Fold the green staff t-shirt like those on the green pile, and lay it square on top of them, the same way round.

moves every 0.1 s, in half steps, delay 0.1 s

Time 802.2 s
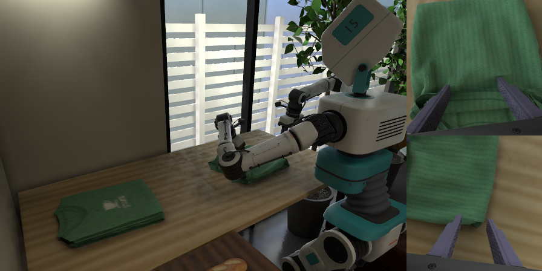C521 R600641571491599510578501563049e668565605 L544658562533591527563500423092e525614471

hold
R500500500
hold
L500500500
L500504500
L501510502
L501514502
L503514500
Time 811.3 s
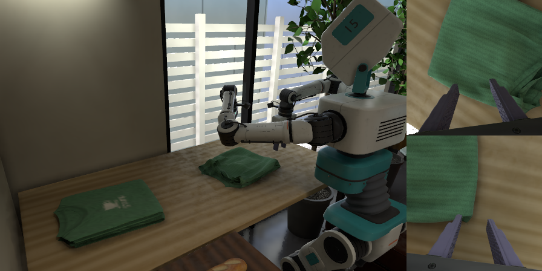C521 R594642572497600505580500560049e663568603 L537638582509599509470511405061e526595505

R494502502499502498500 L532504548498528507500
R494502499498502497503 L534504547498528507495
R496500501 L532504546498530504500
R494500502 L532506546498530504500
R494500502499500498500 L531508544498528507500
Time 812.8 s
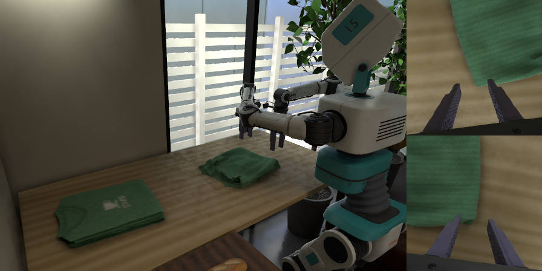C521 R591643573500600500581500559052e660569601 L557643610499600500419499442053e549589536

hold
R500502500500500500497 L500502500500500500497
R497512500500498500500 L500512497499498498500
R496524501500496500500 L501524494500494497500
R494532502497494500500 L501532494502492499500
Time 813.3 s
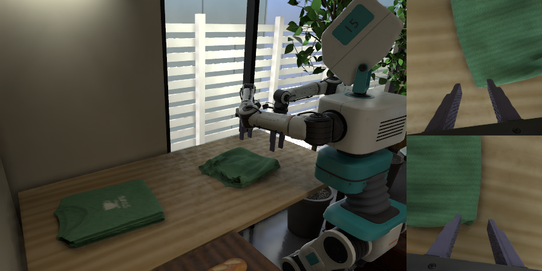C521 R591644572500600501580500559052e659570601 L557644609500600500420500441050e549590536

R493534500498492501496 L501534494500492500496
R494534502500490500500 L502534496500492500500
R496534501500490500500 L500532497500492500500
R497530500500492500500 L499532496499492498500
R498528501 L500530497499494498500
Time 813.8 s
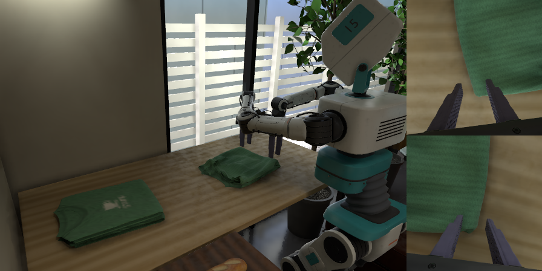C521 R589654573500600500575500566046e658575601 L558654608500600500425500434046e548595534

R500528500500498500500 L500526500
R500526500 L500526500
R500524500 L500524500
R500522500 L500522500
R500518500 L500518500
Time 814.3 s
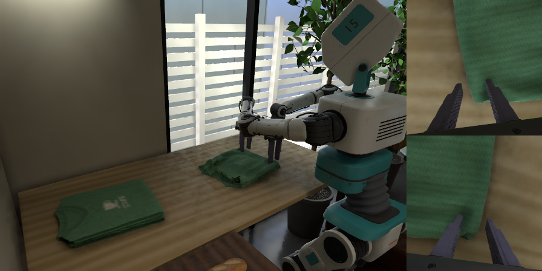C521 R589661573501600499574500567046e657579601 L558661608501600500426500433046e548599534

R500514500 L500514500
R500510500 L501510502
R500508500 L500508500
L500504500
hold
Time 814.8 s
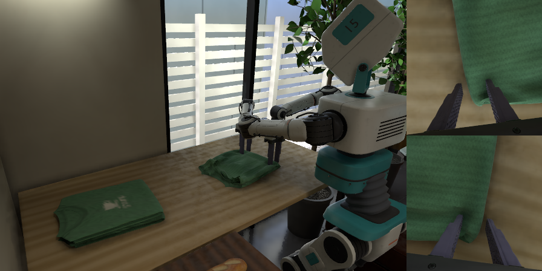C521 R589663573500600499574500567046e657581601 L558664608500600500426500433046e549601534

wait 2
R501504502 L500504500
R501504502501498502500 L498508501503498500500
R501506502 L497512500
R502504503 L499514498500500500500
L499516498
hold
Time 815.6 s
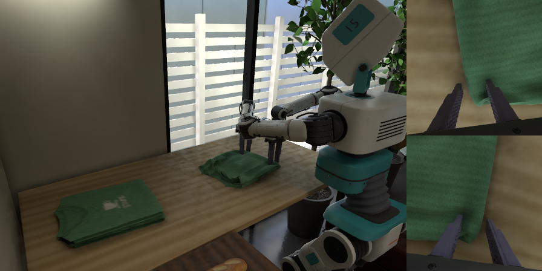C521 R589663573499600500574501568046e658581601 L558664608500600501426500433046e548601533

hold
L499512498
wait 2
R501504502500500500500 L499514498497500500500
R501506502494500505500 L499514498494500505500
R501508502489502511497 L499516498490500507497
R500508500485502514497 L497516500489500509500
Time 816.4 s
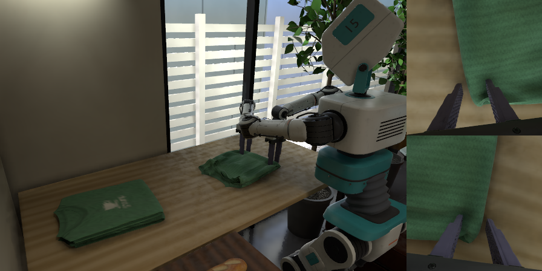C521 R589664573497600497574504567046e659582602 L558664608498600498426497433046e550600535

R499506498487500513500 L496514498492500509490
R496504498 L496510495495500504500
R495502496498500501484 L496510495498500501491
R494500495500500500500 L492510493
R494502495500500500490 L494510495500500497490
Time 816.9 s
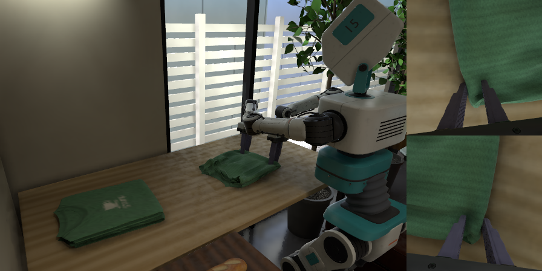C521 R588664572488599489573516566028e666584606 L557665607491599491427487433028e554599538

R494502495500500500490 L492510493500500497490
R492504493500500500491 L492512493502500499490
R492502493500500500491 L491512492500500500491
R492502493500500500494 L490512490499500498494
R494504495499500498494 L491512492499500498494
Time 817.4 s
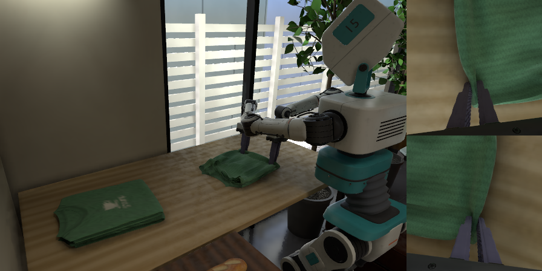C521 R587664571487599489573517566011e664584605 L555664606491599493427488433012e552599536

R495504496 L492514493497500500494
L494514495
hold
hold
hold
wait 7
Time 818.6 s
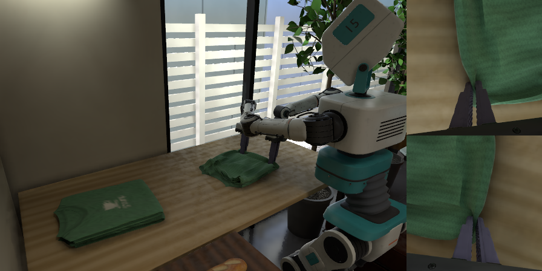C521 R586663570488599489573517566008e663584604 L554665605492599492426488433007e551599536

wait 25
R499496498502500499500 L496504495
R499488498 L495494494500500500500
R499478496503500498500 L496482495502500499500
R499468496502500496500 L498470497502500496500
R499458496504500495500 L500458497502500496500
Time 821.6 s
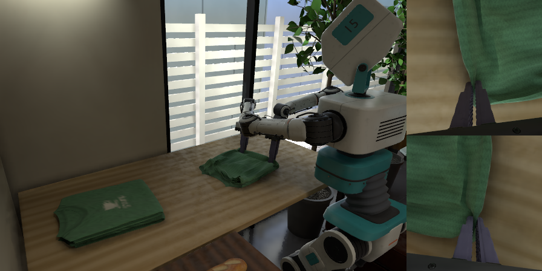C521 R586660569489599491573514566007e662582604 L554662604492599493426489433006e550599535

R500452497504500495500 L500450497503500498490
R502448496505500494500 L499444496505500496500
R502442496505500494500 L500440493504498495500
R501434494506500495500 L501432494504498495500
R502430493505500494500 L502428493502500496500
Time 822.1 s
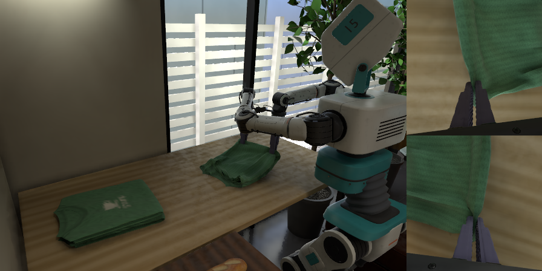C521 R586645569495600495574508567007e659574602 L554646603496600496427495432005e546594533

R504430492505500494500 L504426492502500496500e487454493
R504430492504500495500 L502428493503500498500e485438494
R504430492504500495500e494478489 L502428493503500498500e488436491
R504430492504500495500e494460482 L504430492502500496500e493436490
R502432493 L504432492e497436490
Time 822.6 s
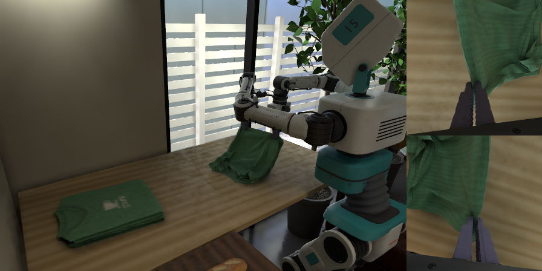C521 R587625566499600499574501567007e656564598 L555626601499600499426499432005e542580531

R503432490502500499500 L504432492e503436490
R506436491 L504434492e507442492
R506436491 L504434492e510448493
R506434491 L506434491e511444489
R510434490502498499500 L509434488502500499500e513440490
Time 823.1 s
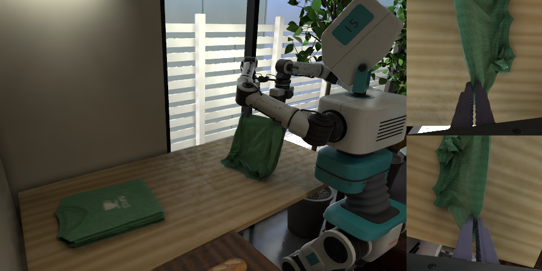C521 R588606564500600500574500567007e656553593 L556607599500600499426500432005e543564529

R514434489 L511432489e514448489
R514432489502498499500e512448476 L513432487502498499500e518450491
R517434489500498497500e517442469 L516434488e521452491
R519436488500498497500e518444468 L516434488502498499500e523454490
R517440489502496499500e517450469 L515438486500496497500e521460491
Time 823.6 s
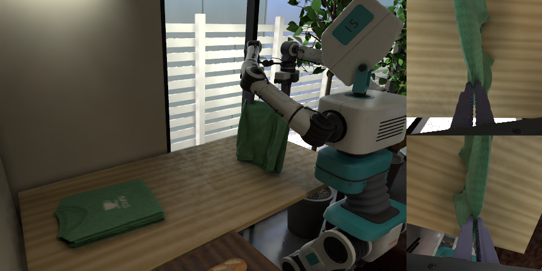C521 R592588561501600501573498569007e658541587 L559589595501600501427501432005e547549526

R517442492503496498500e517452467 L513442487500496497500e518468494
R516448495e516456465 L513448490503496498500e517472492
R514454495502496496500e513464467 L508454491503496498500e517470489
R510462497503496498500e505476474 L505462494503496498500e514476492
R507468500503496498500e505480476 L501468494503494498500
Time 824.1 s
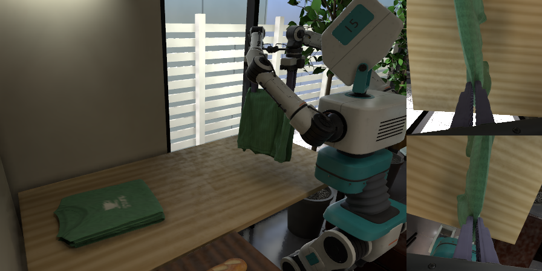C521 R596573559503600503570495571007e663528578 L562574592503600503430504429005e553539523

R505474504502494496500e502484476 L498476494503492498500
R505478506504490495500e499486476 L496478495505492496500
R506482508506488495500e499486476 L491480494505488494500
R506482511508484494500e501484474 L490482493505484494500
R505482514510482493500e497488477 L487482490508482494500
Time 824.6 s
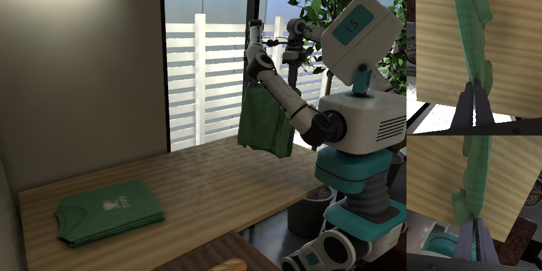C521 R598567561506600507563490577007e663524571 L561568591507600507437510423005e553537521

R507484515510480493500e499490478 L489482489511480494500
R508484517511478494500e503488478 L487484487511476494500
R509486521512476493500e503490480 L486486485510476493500
R505486524514474492500 L486486485512474493500
R504488525514472492500 L486488485515472493500
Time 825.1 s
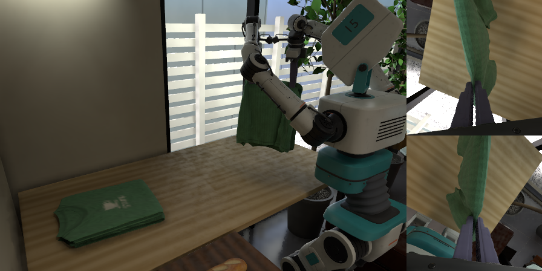C521 R600563566510598519545478587007e663520565 L558563587510598518455521413005e546536512

R504488525515472493500e510490490 L487490483515472493500
R505488526516472495500e518484484 L488488484515472493500
R503490528516472495500e520486490 L491488484515472493500
R502490529515472496500e519490498 L491490484515472496500
R499490528516474498500 L491492484516474498500
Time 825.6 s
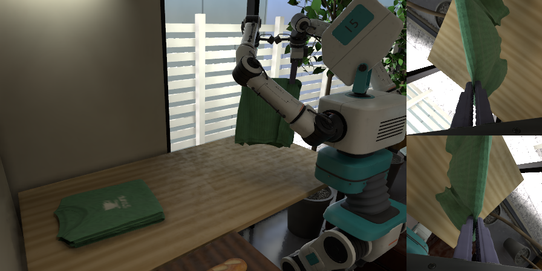C521 R601560573508593536519463591007e666518563 L555560583507593535481536409005e537537498

R499492528517474499500 L493492485516474498500
R498494527516474498500 L495492486516474498500
R496492528516476498500 L496494488514476499500
R496492531517476499500 L497494492514478499500
R496494534517476502500 L496494495517478499500
